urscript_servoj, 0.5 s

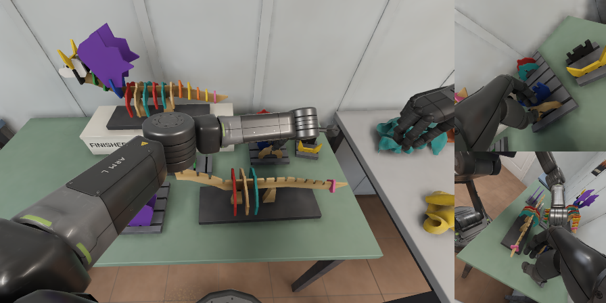R joints 102 49 -97 64 136 -95 -88, 494 -298 1067, -2 5 -100, -29 96 5, 13, tips 15 33 124, 24 61 126, 6 61 125, -10 40 66, -22 39 60. L joints 77 -1 -89 61 35 -85 78, 600 -16 886, 1 18 -98, -96 -26 -6, 12, tips 15 -33 125, 24 -60 125, 6 -61 125, -10 -40 66, -21 -39 59. Torso joints 311. Base. Head 14 46. Camera 85 16 1400, 65 17 -74, 24 -97 -1
servoj([1.7878, 0.8618, -1.6842, 1.1228, 2.3689, -1.6570, -1.5439]) # right
rq_move(221) # right
set_thumb([0.015, 0.033, 0.124]) # right
set_index([0.024, 0.061, 0.126]) # right
set_middle([0.006, 0.061, 0.125]) # right
set_ring([-0.010, 0.040, 0.066]) # right
set_little([-0.022, 0.039, 0.060]) # right
servoj([1.3496, -0.0215, -1.5533, 1.0608, 0.6145, -1.4874, 1.3680]) # left
rq_move(222) # left
set_thumb([0.015, -0.033, 0.125]) # left
set_index([0.024, -0.060, 0.125]) # left
set_middle([0.006, -0.061, 0.125]) # left
set_ring([-0.010, -0.040, 0.066]) # left
set_little([-0.021, -0.039, 0.059]) # left
set_torso([0.311])
set_base([0.000, 0.000, 0.0000])
set_head([0.2404, 0.8109])

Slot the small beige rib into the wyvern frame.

rq_move(220) # right
set_little([-0.021, 0.039, 0.059]) # right
servoj([1.3341, -0.0258, -1.5568, 1.0485, 0.6012, -1.4744, 1.3727]) # left
rq_move(255) # left
set_thumb([0.015, -0.039, 0.124]) # left
set_index([0.024, -0.052, 0.126]) # left
set_middle([0.006, -0.056, 0.125]) # left
set_little([-0.022, -0.039, 0.060]) # left
set_base([0.000, 0.000, -0.0003])
